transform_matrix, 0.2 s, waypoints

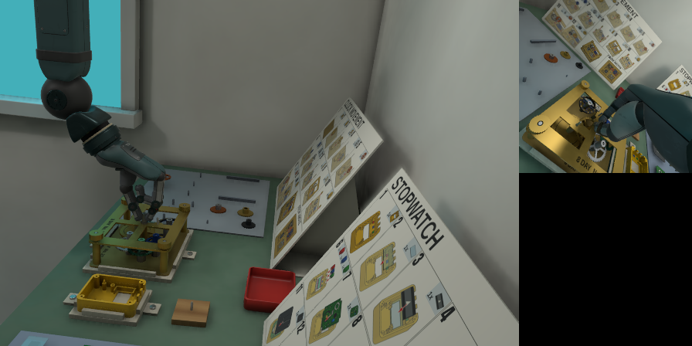R 464 -234 876, 4 -3 -100, 85 -53 5, 0, tips 15 37 124, 16 55 125, 6 44 67. Base. Camera 258 -950 1230, 49 80 -33, 87 -49 10
matrix: 0.529 0.847 0.042 0.464 0.848 -0.529 -0.026 -0.234 0.000 0.050 -0.999 0.876; gripper: 0.000; thumb: 0.015 0.037 0.124; index: 0.016 0.055 0.125; middle: 0.006 0.044 0.067
base: 0.000 0.000 0.000

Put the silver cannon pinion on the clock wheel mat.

matrix: 0.531 0.846 0.045 0.464 0.848 -0.530 -0.025 -0.234 0.003 0.052 -0.999 0.892; thumb: 0.016 0.045 0.122; index: 0.017 0.048 0.123; middle: 0.006 0.044 0.063
